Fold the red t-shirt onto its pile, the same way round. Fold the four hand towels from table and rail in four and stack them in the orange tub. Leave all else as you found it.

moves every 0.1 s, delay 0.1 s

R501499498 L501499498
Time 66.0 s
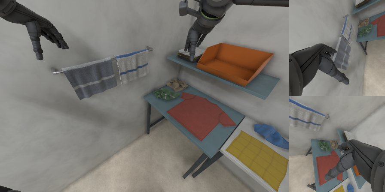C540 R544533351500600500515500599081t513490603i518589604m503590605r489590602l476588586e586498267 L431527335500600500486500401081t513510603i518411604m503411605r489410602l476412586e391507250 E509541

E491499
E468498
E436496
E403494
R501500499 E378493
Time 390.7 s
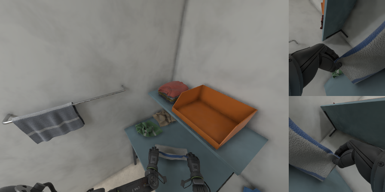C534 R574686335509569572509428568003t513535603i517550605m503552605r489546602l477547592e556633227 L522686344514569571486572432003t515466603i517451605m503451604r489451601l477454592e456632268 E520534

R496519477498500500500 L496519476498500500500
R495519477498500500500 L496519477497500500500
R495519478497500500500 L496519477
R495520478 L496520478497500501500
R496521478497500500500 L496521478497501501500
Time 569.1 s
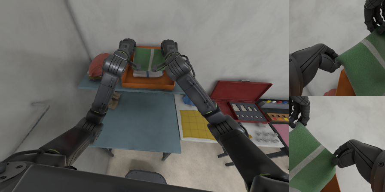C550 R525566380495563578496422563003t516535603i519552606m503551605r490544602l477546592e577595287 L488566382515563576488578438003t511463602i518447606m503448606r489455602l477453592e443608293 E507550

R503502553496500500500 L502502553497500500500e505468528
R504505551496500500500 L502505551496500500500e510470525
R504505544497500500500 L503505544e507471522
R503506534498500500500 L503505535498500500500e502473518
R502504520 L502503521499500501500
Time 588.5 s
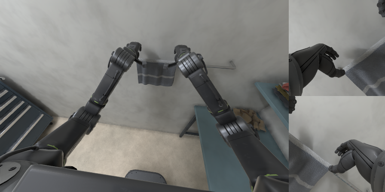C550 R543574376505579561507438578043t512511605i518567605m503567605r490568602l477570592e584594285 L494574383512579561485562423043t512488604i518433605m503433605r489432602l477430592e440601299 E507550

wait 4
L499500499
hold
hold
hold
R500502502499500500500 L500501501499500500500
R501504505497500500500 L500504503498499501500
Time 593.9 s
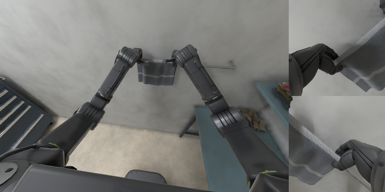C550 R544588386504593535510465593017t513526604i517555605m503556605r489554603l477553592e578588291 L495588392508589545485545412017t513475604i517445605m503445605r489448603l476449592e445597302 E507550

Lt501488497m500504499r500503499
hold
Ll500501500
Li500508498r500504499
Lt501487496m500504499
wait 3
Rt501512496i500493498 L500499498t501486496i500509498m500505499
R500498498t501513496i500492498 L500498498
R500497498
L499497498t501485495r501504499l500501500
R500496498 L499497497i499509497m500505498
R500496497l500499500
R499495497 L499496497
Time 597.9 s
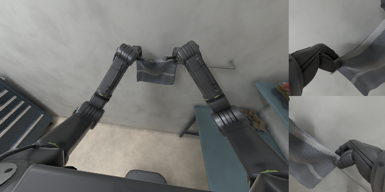C550 R544584384504593535510464593004t514533603i518550605m504550605r490549601l477547592e578587292 L494584390508589545485545412004t514466603i518450605m504449605r490455602l477453592e445596303 E507550

R500496497t500510497 L500496497t500490496m500505498r500501500l500501500
R500496497 L499496497i499508497m500505498l500501500
Ri499492498l500499500 Lr500501500l500501500
Rt500510496m500496498
Rt500511496i499491497 L500499498
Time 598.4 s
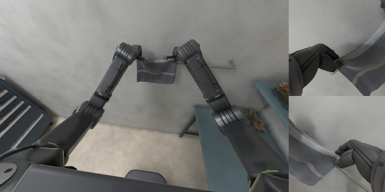C550 R544583383504593535510464593004t514534603i518550605m504550605r490549601l477547592e579587292 L494583390508589545485545412003t514466603i518451605m503451605r490456602l477454592e445596303 E507550

Rl500499500
Rm500496499
hold
hold
hold
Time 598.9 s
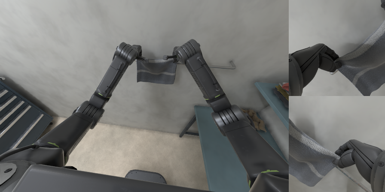C550 R544583383504593535510464593004t513533603i518550605m503550605r490549601l477546592e579587292 L494583390508589545485545412003t514466603i517451605m503451605r490456602l477454592e445596303 E507550

hold
hold
hold
hold
hold
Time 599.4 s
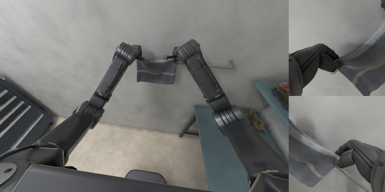C550 R544583383504593535510464593004t513533603i518550605m503550605r490549601l477546592e579587292 L494583390508589545485545412003t514466603i517451605m503451605r490456602l477454592e445596303 E507550

hold
hold
hold
hold
hold
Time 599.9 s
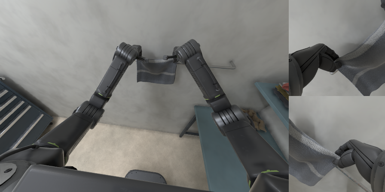C550 R544583383504593535510464593004t513533603i518550605m503550605r490549601l477546592e579587292 L494583390508589545485545412003t514466603i517451605m503451605r490456602l477454592e445596303 E507550

hold
hold
hold
hold
hold
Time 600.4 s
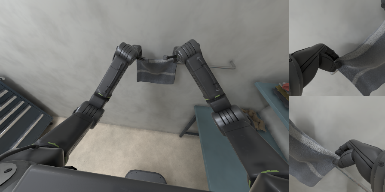C550 R544583383504593535510464593004t513533603i518550605m503550605r490549601l477546592e579587292 L494583390508589545485545412003t514466603i517451605m503451605r490456602l477454592e445596303 E507550

hold
hold
R499497497503500499500 L499497498502500500500
R499495496506500499500 L499494497504500500500
R499491493510500499500 L499490494507500499500
R499488489513500499500 L498487491509500499500
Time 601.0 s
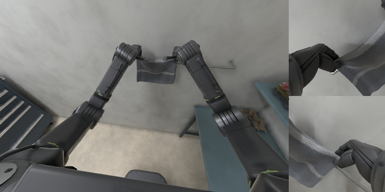C550 R543582383505592539510461592004t513534603i518550605m503550605r490549601l477546592e579587291 L494582389508588547485547413003t514466603i517451605m503451605r490456602l477454592e444596302 E507550

R499486486515500499500 L498485488510500498500e491506494
R499485483515500498500m500495498l500499500 L497485485511500498500
R498485480516500498500 L497485482511500498500
R498485478516500498500 L497484480512500498500
R498484476516500498500 L496483478512500498500
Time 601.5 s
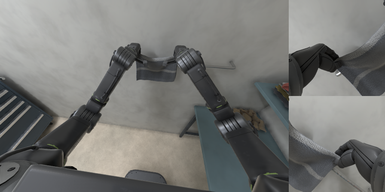C550 R543576378507582556509443582003t513534603i518550606m503550605r490549601l477545592e582592287 L493576385510580559486559421003t514466603i517451605m503451605r490456602l477454592e441599300 E507550

R498483474516499499500 L495482475513500498500
R497481470516499499500e513511484 L495481470514500498500
R497481465516499498500 L494480464515500497500
R496481461516499498500 L493481459516499497500
R496484458516499498500 L493484456516499497500
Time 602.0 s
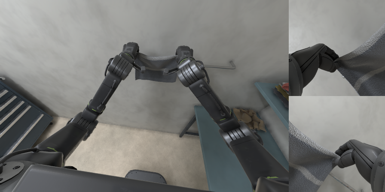C550 R542569368508568573507426567003t513535603i518550606m503550606r490549601l477545592e587597280 L492569375512568573488574433003t514465603i517450605m503450605r490456602l477454592e437605294 E507550

R496490457514499499500 L493490455514499498500
R496496456512499499500 L494496454512499498500e489519472
R495503455509499499500 L494504454509498499500e489519469
R495510456507499499500e505521469 L495510454507498499500
R496515463505498500500e500524466 L496515460505498499500
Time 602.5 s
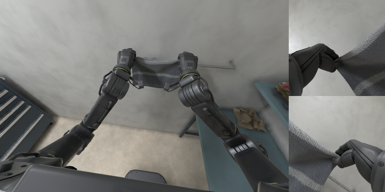C550 R540567350507553584504415553003t513535603i518550606m503550606r490549601l477545592e591605269 L489566356513553584492585448002t514465602i517450606m503450605r490456602l477454592e432614281 E507550

R498520472503498500500 L497520467
R499527481501498500500 L498528475501498500500
R500535488500498500500 L499535482499498500500
R500542492498498500500 L500542488498497501500
R501545495498498500500 L501545491497497501500
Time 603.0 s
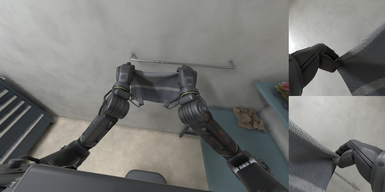C550 R540578342505552586503414551003t513535603i518551606m503550606r490549601l477545592e593612256 L488578347511552585493586449002t514465602i517450606m503450606r490456602l477454592e430621266 E507550

R501545497497498500500 L501545494e497508468
R501544499497497500500 L501544496497498500500e497506472
R501543501497497500500 L500544498497498500500e498505475
R501543503497498500500e503503483 L500543500497498500500e501505477
R501543504497498500500e501503486 L501543500497498500500e503505479
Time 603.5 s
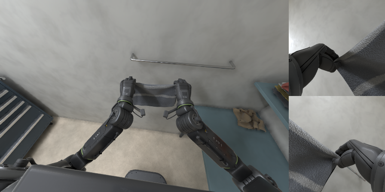C550 R540594342502554584501416554003t514535603i518550606m503550606r490549601l477545592e594615247 L488594346508555583495584446002t514465602i517450605m503450606r490456602l477454592e429624257 E507550

R501543505497498500500e500503488 L501543500497498500500e504504481
R501543505497498500500 L501543500497498500500e505504483
R501543505497498500500 L501543500497498501500e506503484
R502542504497498500500 L501543500497497501500e507503486
R502542504497498500500 L502542500497498500500
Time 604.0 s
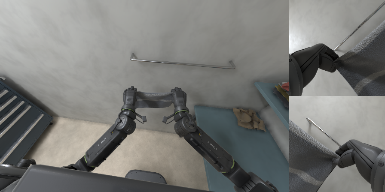C550 R541613345499558581500419558003t514535603i518550606m503550606r490549601l477545592e593617241 L489613346505558581496581442002t514465602i517450605m503450606r490456602l477454592e431626248 E507550

R504542504497497500500 L504542499497498500500
R505542504 L505542499497498500500
R507542504497498500500 L507542499497498500500
R508542504497498499500 L508542500498498500500
R510542504497498499500e496503497 L509541500498498500500e513503500
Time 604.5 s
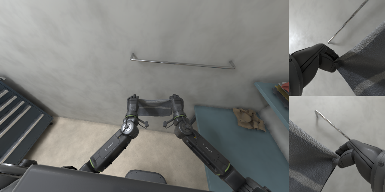C550 R543630347497561579498421561003t514535603i518550606m503550606r490549601l477545592e591619238 L491630347502561579498579439003t514465602i517450605m503450605r490456602l477454592e436627244 E507550

R511541504498497500500e496502499 L511541500497498500500e509501508
R512541504498497500500e496502500 L512541500497498500500e506500514
R512540504497498500500e496502501 L512540500497498500500e508500514
R511535503 L510534500498498500500e510501511
R509527502498499500500 L508527499
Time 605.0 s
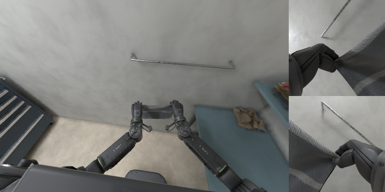C550 R548647349495563577496423563003t514535603i518550606m503550606r490549601l477545592e589619238 L495647347500564577500577436003t514465602i517450605m503450605r490456602l477454592e439627247 E507550

R505517500 L505517499499499500500
hold
hold
hold
hold
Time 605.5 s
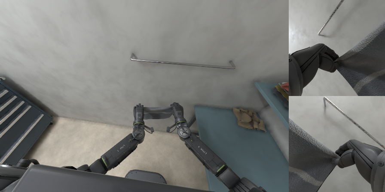C550 R549651349494564576495423564003t514535603i518550606m503550606r490549601l477545592e588620238 L497651347499564577500577436003t514465603i517450605m503450605r490456602l477454592e441627248 E507550

hold
hold
hold
R499499500
hold
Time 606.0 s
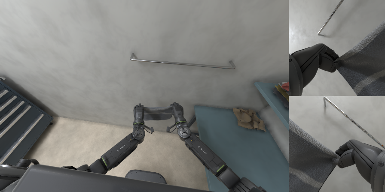C550 R549651349494564576495423564003t514535603i518550606m503550606r490549601l477545592e588620238 L497651347499564577500577436003t514465603i517450605m503450605r490456602l477454592e441627248 E507550

hold
hold
hold
hold
hold
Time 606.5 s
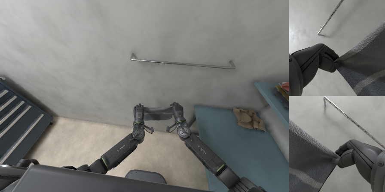C550 R549651349494564576495423564003t514535603i518550606m503550606r490549601l477545592e588620238 L497651347499564576500577436003t514465603i517450605m503450605r490456602l477454592e441627248 E507550

hold
B500499495
B501496485
B502493474
B502491465
